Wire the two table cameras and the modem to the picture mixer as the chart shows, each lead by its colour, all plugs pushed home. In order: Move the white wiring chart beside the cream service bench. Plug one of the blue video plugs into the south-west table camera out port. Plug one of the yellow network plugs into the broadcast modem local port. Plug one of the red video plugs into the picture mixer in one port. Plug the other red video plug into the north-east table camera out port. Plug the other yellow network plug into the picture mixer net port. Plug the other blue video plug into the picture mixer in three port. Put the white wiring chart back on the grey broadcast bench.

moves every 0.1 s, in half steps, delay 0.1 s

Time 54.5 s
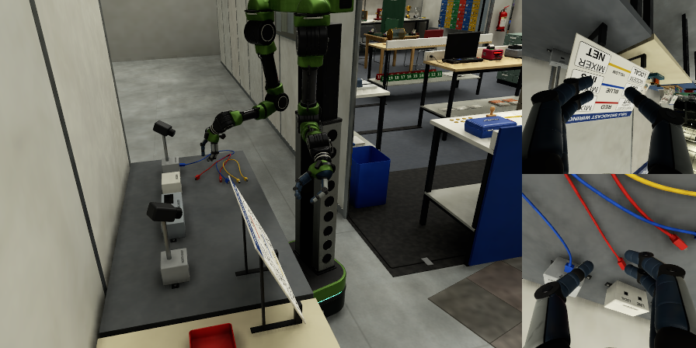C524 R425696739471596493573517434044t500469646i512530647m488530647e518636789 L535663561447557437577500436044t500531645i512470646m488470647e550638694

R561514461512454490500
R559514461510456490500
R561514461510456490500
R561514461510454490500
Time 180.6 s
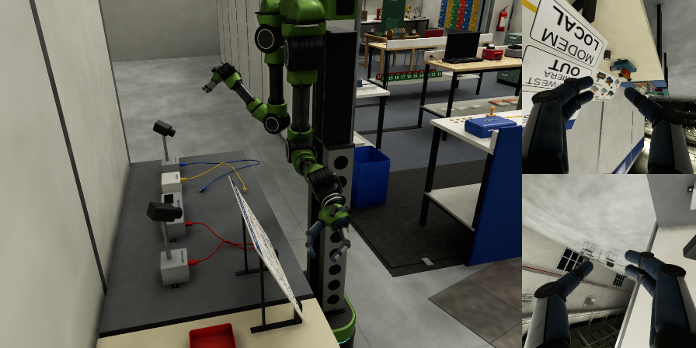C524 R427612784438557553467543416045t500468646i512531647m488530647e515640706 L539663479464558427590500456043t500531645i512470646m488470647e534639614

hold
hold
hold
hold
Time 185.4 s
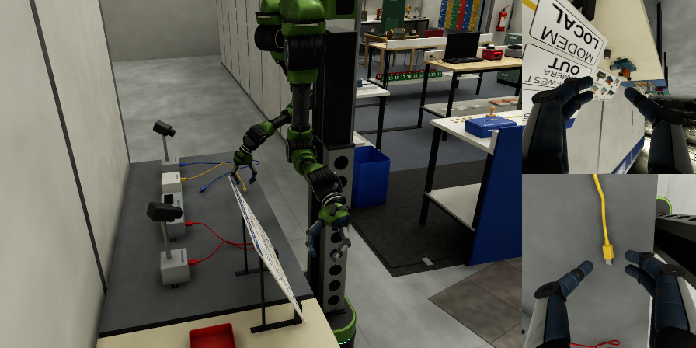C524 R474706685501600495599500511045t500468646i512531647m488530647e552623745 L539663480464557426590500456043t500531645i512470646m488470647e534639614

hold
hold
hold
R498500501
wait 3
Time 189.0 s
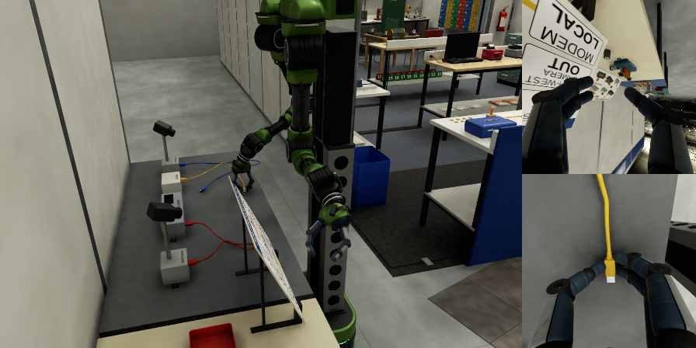C524 R473716686501600498599500514010t500487643i512514646m488515646e549624743 L539663480464557426590500456043t500531645i512470646m488470647e534639614

R509506501493500519500
hold
hold
hold
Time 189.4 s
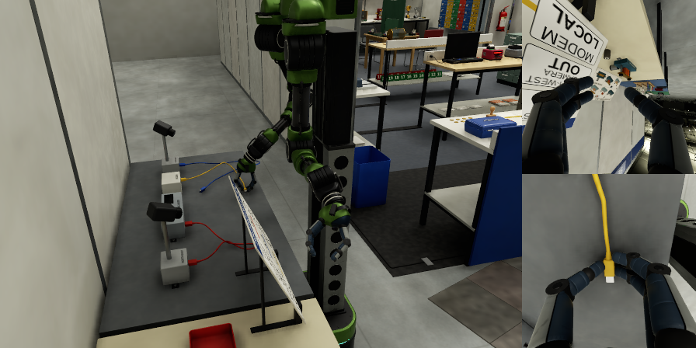C524 R474716686490599495598511514010t500486643i512513645m488513645e547622749 L539663480464557426590500456043t500531645i512470646m488470647e534639614

hold
Rt500513495i500491497m500490496
Rt500515494i500490496
R500504500m500489496
R500492500
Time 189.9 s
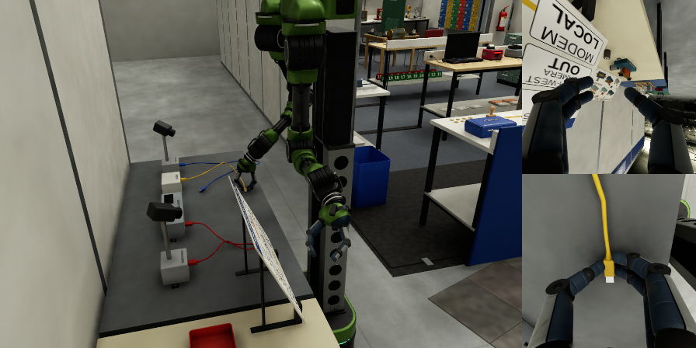C524 R474716686490599495598511514010t500486643i512513645m488513645e547622749 L539663480464557426590500456043t500531645i512470646m488470647e534639614

R500476500
R500462500i500489496m500488495
R500456500
R500466500
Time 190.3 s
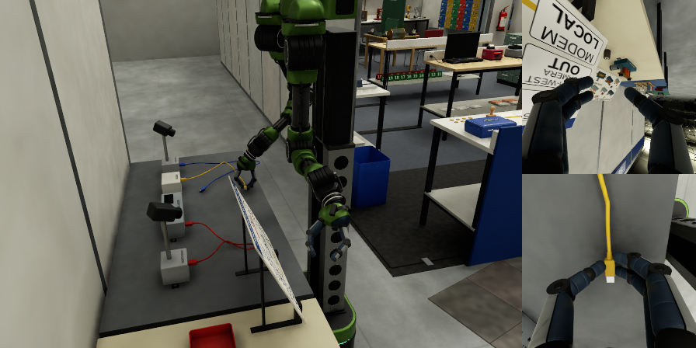C524 R474712686490599494598511514010t500487643i512514646m488514646e548621751 L539663480464557426590500456043t500531645i512470646m488470647e534639614

hold
Ri500487495
hold
hold
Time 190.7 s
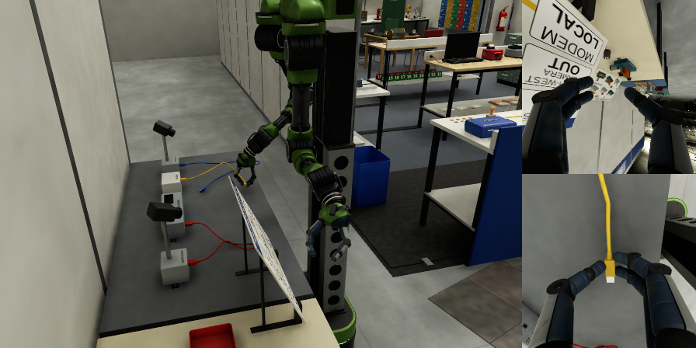C524 R474709686490599495598511514010t500487643i512514646m488514646e549621751 L539663480464557426590500456043t500531645i512470646m488470647e534639614

R493494477503514497500
R483490453505530494500
R476484430506540494500
R474482424508546491500
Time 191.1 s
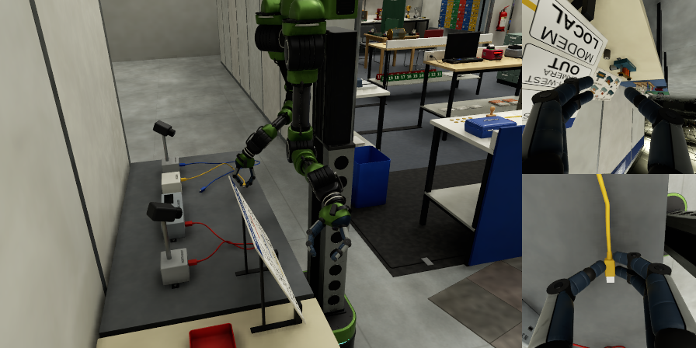C524 R472708681492600497600509502010t500487643i512514646m488514646e539625750 L539663480464557426590500456043t500531645i512470646m488470647e534639614

R475482420510546491500
R476482422509546489500
R474482422509546489500
R471484427508546491500
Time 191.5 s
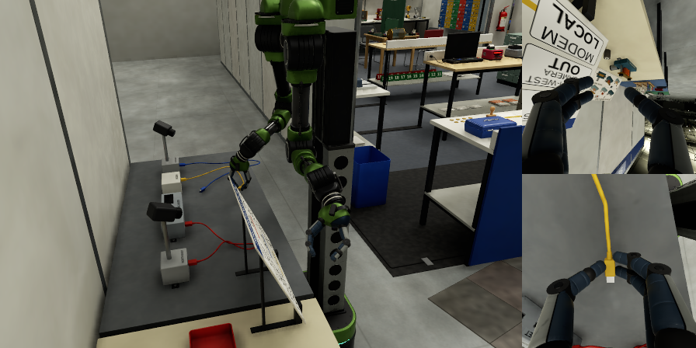C524 R468705668497600504597504476010t500487643i512514646m488514646e526634736 L539663480464558426590500456043t500531645i512470646m488470647e534639614

R465488435506546494500
R458494444505548494500
R449496451503548495500
R445498456503548497500t500513495m500487494
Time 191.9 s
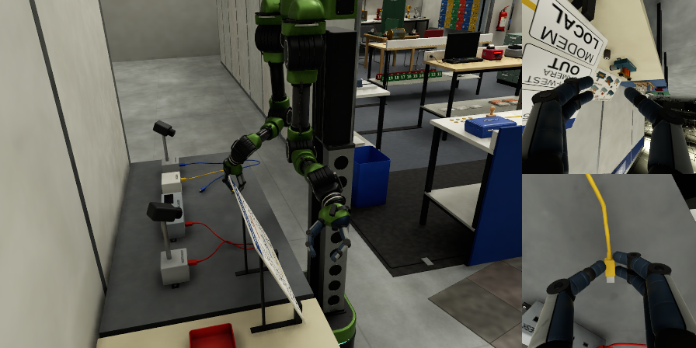C524 R462704658502600507587501451010t500487643i512514646m488514646e518639720 L539663480464558426590500456043t500531645i512470646m488470647e534639614

R443500459501548497500
R442502461502548499500
R442502461502548499500
R442502461502546499500
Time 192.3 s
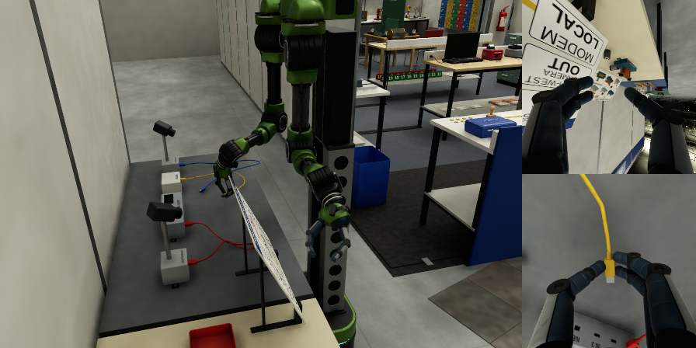C524 R452705651505600507570501429010t500487643i512514646m488514646e510640706 L539663480464558426590500456043t500531645i512470646m488470647e534639614

R438502463501546497500
R432502464501544497500
R421506468501542497500
R409508470501540497500
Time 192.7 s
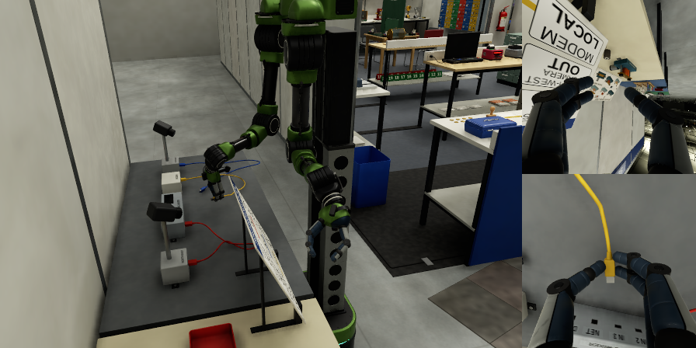C524 R441705644508599506550501414010t500487643i512514646m488514646e499638692 L539663480464558426590500456043t500531645i512470646m488470647e534639614

R399512473501538497500
R396514474502536499500
R412512479500528500500
R433506487500520500500
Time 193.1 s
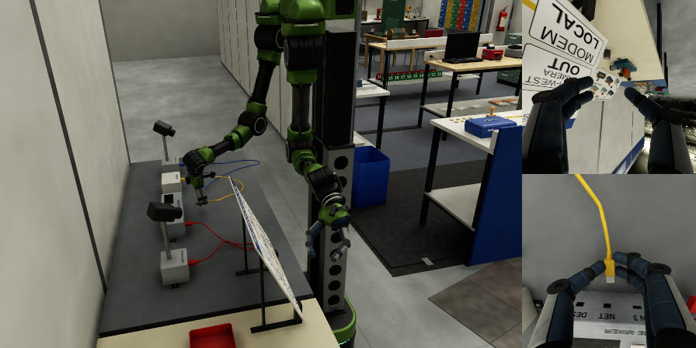C524 R425708639511599505532501405010t500487643i512514646m488514646e483631679 L539663479464558426590500456043t500531645i512470646m488470647e534639614

R463502495500512500500
hold
hold
hold
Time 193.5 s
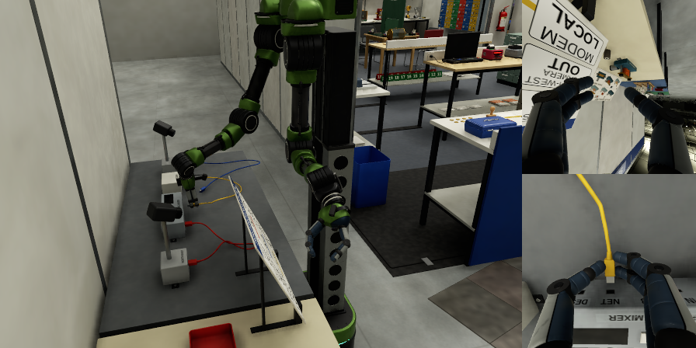C524 R420708638511599505527502404010t500487643i512514646m488514646e478628676 L539663480464558426590500456043t500531645i512470646m488470647e534639614

hold
hold
hold
hold
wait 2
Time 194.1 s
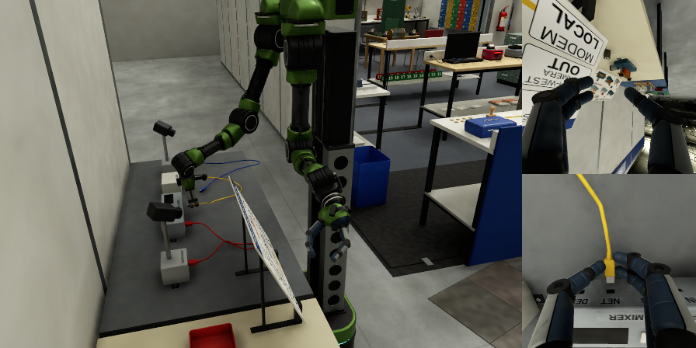C524 R420708638511599505527502404010t500487643i512514646m488514646e478628676 L539663480464558426590500456043t500531645i512470646m488470647e534639614

R503498503
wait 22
Rt500512495i500487494m500487494
hold
hold
hold
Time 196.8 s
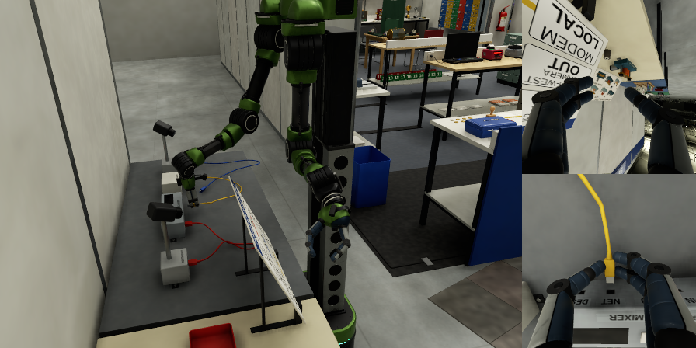C524 R420708638511599505527502404010t500487644i512514645m488513645e478628676 L539663479464558426590500456043t500531645i512470646m488470647e534639614

hold
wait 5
R500500500505502503500
R497498499513502507500
R495498497515502508500
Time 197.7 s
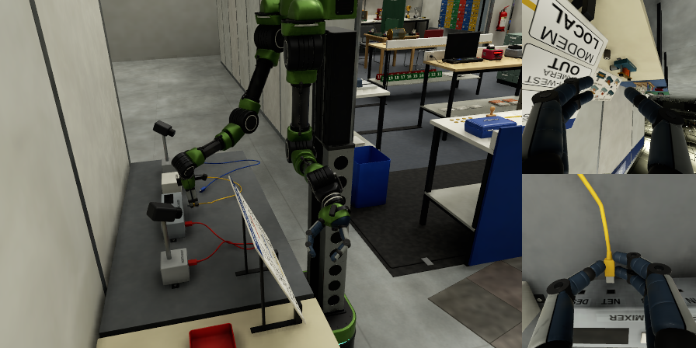C524 R420708638510599507526504404010t500487644i512513645m488513645e478627675 L539663480464558426590500456043t500531645i512470646m488470647e534639614

R495496497513502507500
hold
hold
hold
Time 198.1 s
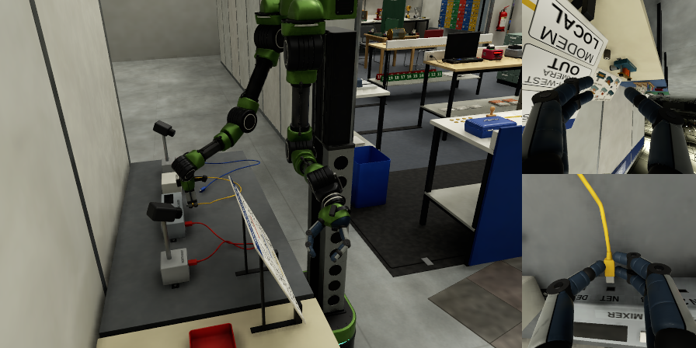C524 R419708638507599513525510404010t500487644i512513645m488513645e476625672 L539663479464558426590500456043t500531645i512470646m488470647e534639614

hold
hold
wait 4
R498500501
R494500500
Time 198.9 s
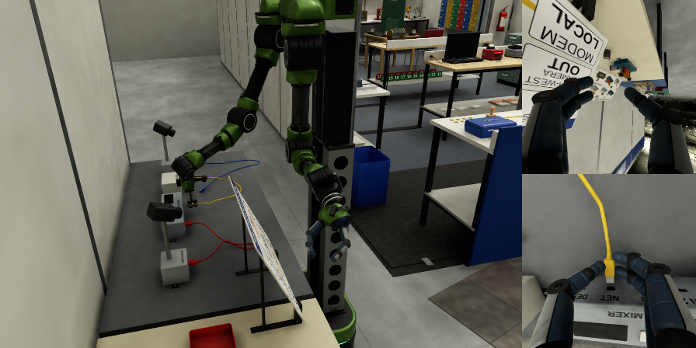C524 R419708638507599513525511404010t500487644i512513645m488513645e476625672 L539663479464558426590500456043t500531645i512470646m488470647e534639614

R489498499
R487498500
R489498499
R489498499
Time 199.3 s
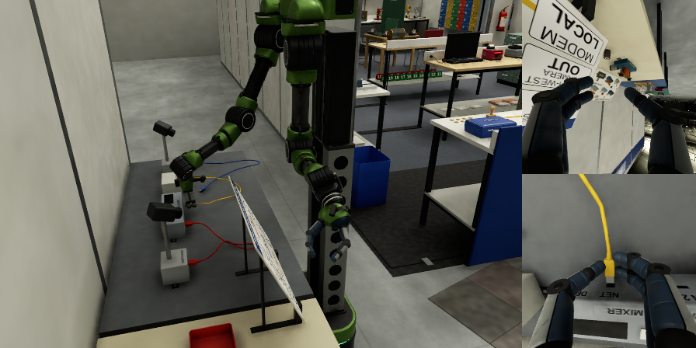C524 R417708637507599513525511404010t500487644i512513645m488513645e474624671 L539663479464558426590500456043t500531645i512470646m488470647e534639614

R492498500
R492500500
R494500500
R492498500
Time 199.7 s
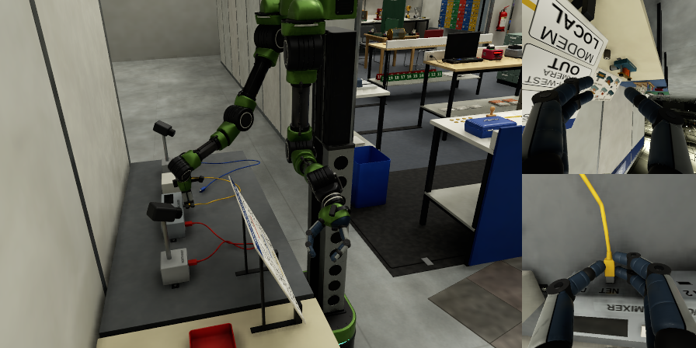C524 R415708637507599513525511404010t500487644i512513645m488513645e473622669 L539663480464558426590500456043t500531645i512470646m488470647e534639614

R492498500
R491498499
R491498499
R489496499
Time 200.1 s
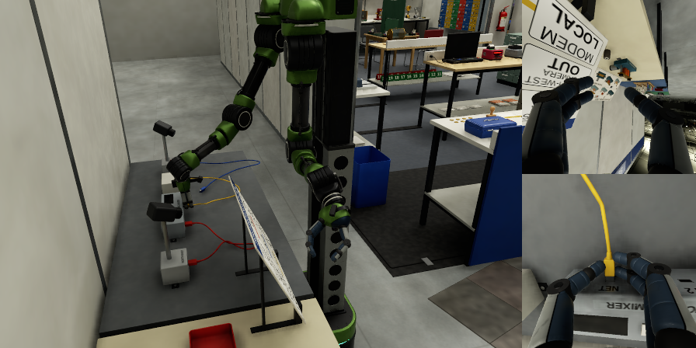C524 R414709637508599513525511404010t500487644i512513645m488513645e471621668 L539663480464558426590500456043t500531645i512470646m488470647e534639614

hold
hold
hold
hold
R503498501
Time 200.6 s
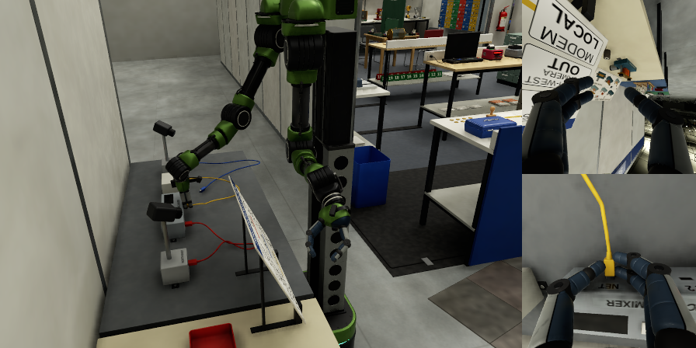C524 R414708637508599513525511404010t500487644i512513645m488513645e470620668 L539663480464558426590500456043t500531645i512470646m488470647e534639614

R507498502
R511500503
R514502504
hold
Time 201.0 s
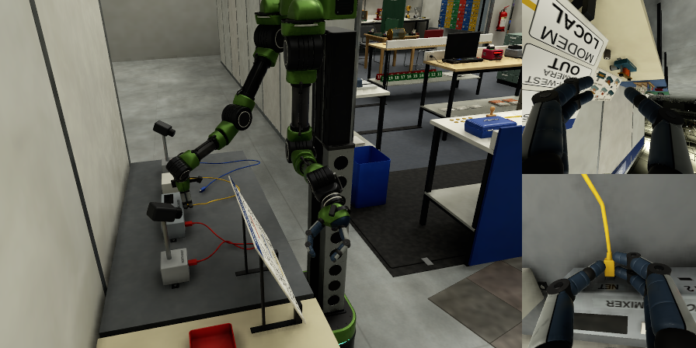C524 R414709637507599513525510404010t500487644i512513645m488513645e472622669 L539663479464558426590500456043t500531645i512470646m488470647e534639614

R512504505
R510504505
R506504505
R499502503
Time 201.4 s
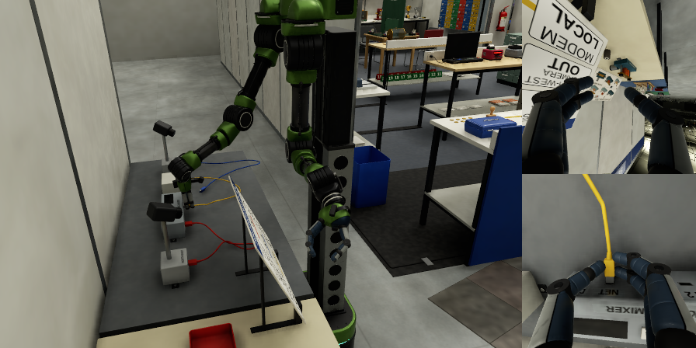C524 R416709637507599513525511404010t500487644i512513645m488513645e473622669 L539663480464558426590500456043t500531645i512470646m488470647e534639614

R494500502
R492500500
R492500500
R489500499
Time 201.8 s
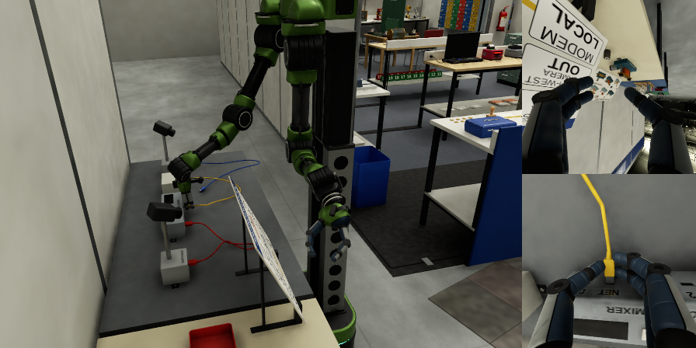C524 R415710637507599513525511404010t500487644i512513645m488513645e472621669 L539663480464558426590500456043t500531645i512470646m488470647e534639614

R487498500
R485498498
R483498499
R485500498
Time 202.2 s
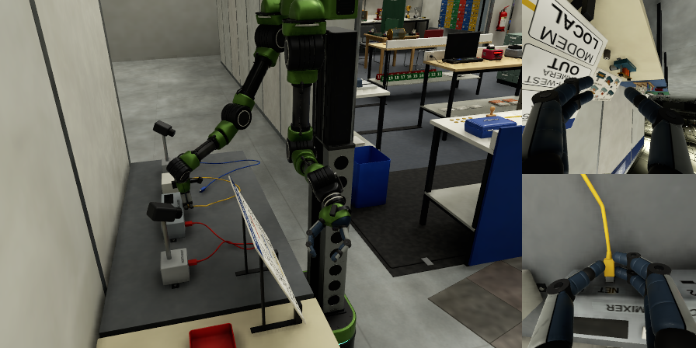C524 R414709637508599513525511404010t500486644i512513645m488513645e470620668 L539663479464558426590500456043t500531645i512470646m488470647e534639614

R483500499
hold
hold
R487498500498500501500
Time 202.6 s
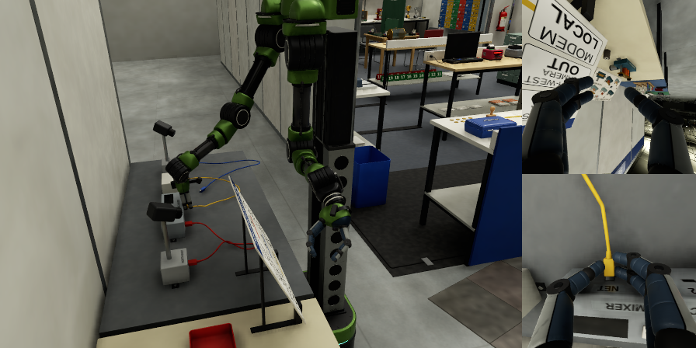C524 R414710637508599513525511404010t500486644i512513645m488513645e469619667 L540663480464557426590500456043t500531645i512470646m488470647e534639614

hold
hold
hold
R482498497
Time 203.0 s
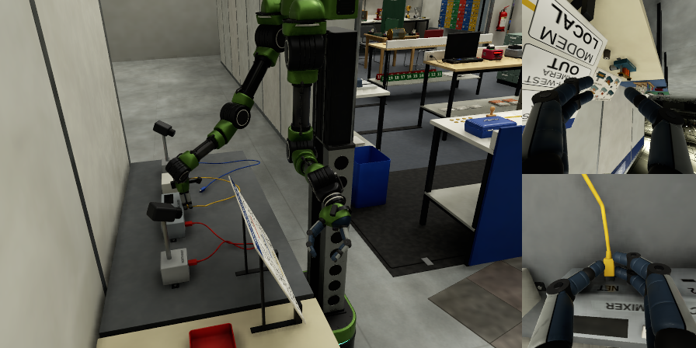C524 R413710637508599512526510404010t500486644i512513645m488513645e469619667 L540663480464558426590500456043t500531645i512470646m488470647e534639614

R476498497
R472498496499500503500t500515493i500488495m500490496
R467498495
R467498495
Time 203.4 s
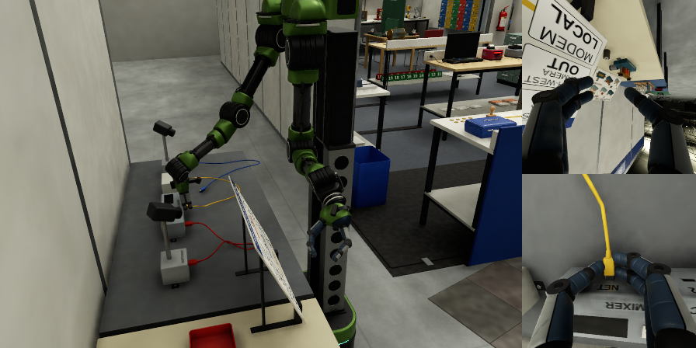C524 R413710637508599512527510404010t500486644i512513645m488513645e468618666 L540663480464557426590500456043t500531645i512470646m488470647e534639614

R465498494
R467498494
R471498494
R476496497
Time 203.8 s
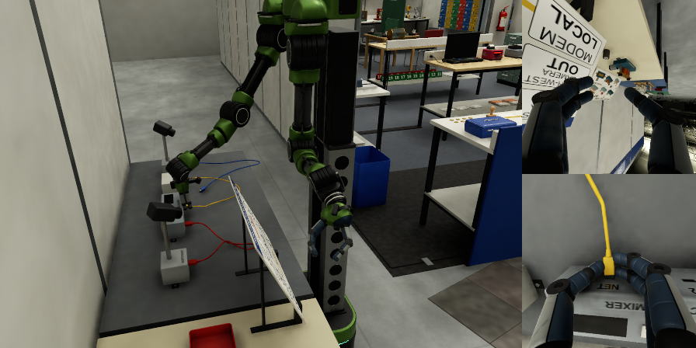C524 R413710637506599512529510405010t500486644i512513645m488513644e468618666 L541663480464557426590500456043t500531645i512470646m488470647e534639614

R482496497
R489496499
R496496499
R496496499
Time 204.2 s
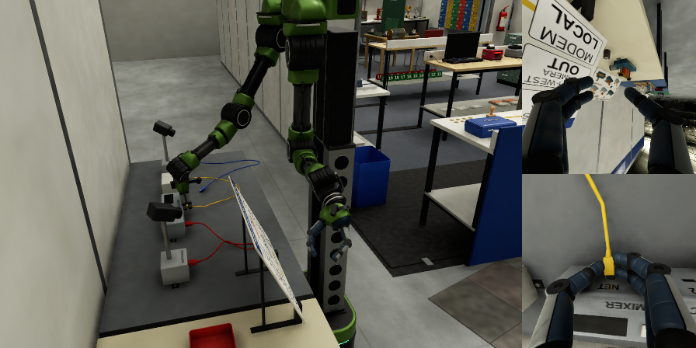C524 R413710637506599512528510404010t500486644i512513645m488513645e470620668 L539663480464557426590500456043t500531645i512470646m488470647e534639614

hold
hold
hold
hold
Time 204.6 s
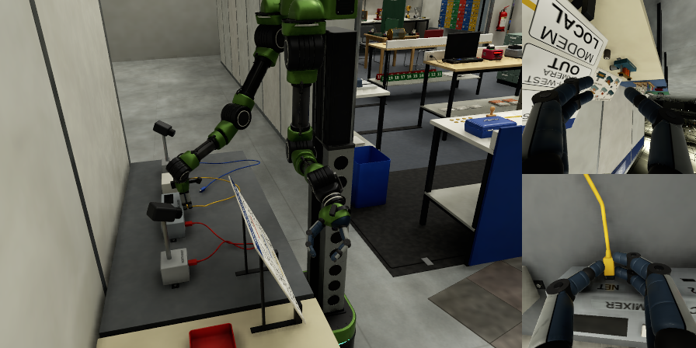C524 R413710637506599512527510404010t500486644i512513645m488513645e470620668 L539663480464557426590500456043t500531645i512470646m488470647e534639614

R494498500t500508497i500494498m500494498
Rt500501500i500500501m500499500
Rt500499500i500501500m500501500
hold
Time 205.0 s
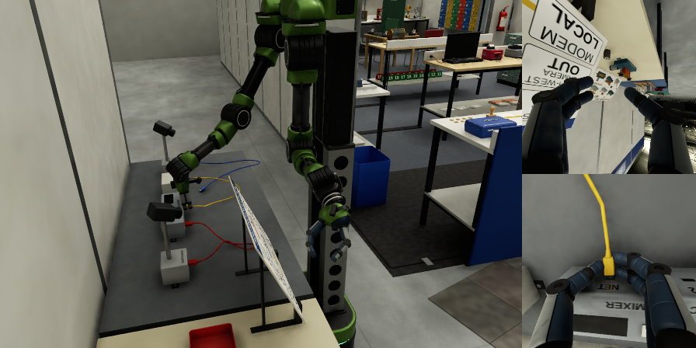C524 R413710637507599512527510404013t500485644i512514646m488514645e470620668 L539663480464558426590500456043t500531645i512470646m488470647e534639614

R496498501497504503500
R501496502491506511500
R507496502487506519500t500502500i500499500
R512494505484506522500m500499500
